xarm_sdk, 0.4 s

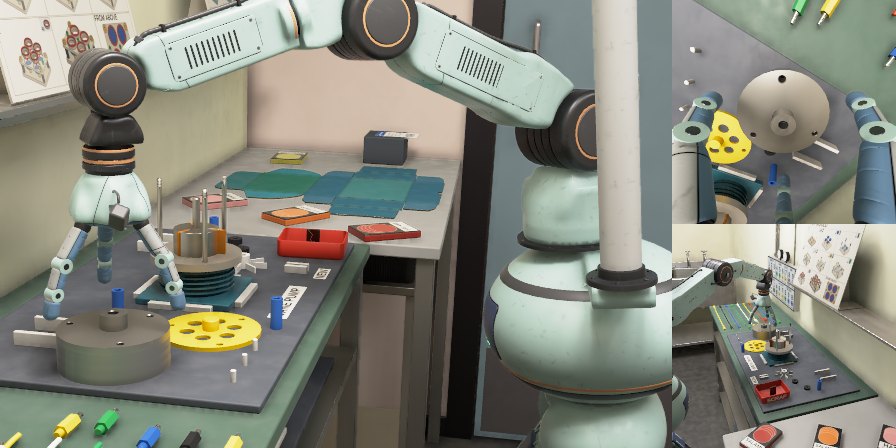R 517 423 101, 0 0 -100, 100 0 0, 142, tips 0 -82 147, 71 41 146, -71 41 147. Base. Camera 67 1431 465, 17 -95 -24, -98 -18 3
arm.set_servo_cartesian([516.8, 422.6, 101.3, 179.8, -0.1, 90.0])
arm.set_gripper_position(850)
arm.move_thumb(0.0, -82.0, 146.7)
arm.move_index(71.2, 41.2, 146.3)
arm.move_middle(-70.5, 40.8, 146.6)
base.move(0.0, 0.0, 0.0)

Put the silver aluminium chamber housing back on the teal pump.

arm.set_servo_cartesian([517.7, 422.4, 88.5, 179.7, -0.1, 90.1])
arm.move_thumb(0.0, -82.0, 146.3)
arm.move_index(70.6, 41.4, 146.2)
arm.move_middle(-71.1, 41.0, 146.6)
base.move(-0.2, -0.2, 0.0)
